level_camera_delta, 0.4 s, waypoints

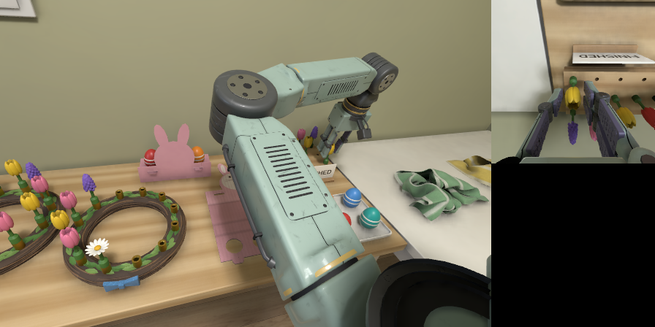R 282 373 633, -7 96 25, -96 0 -28, 35. Camera 455, 4 58 81, 100 -8 0

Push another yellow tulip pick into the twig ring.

R500504500500500500485
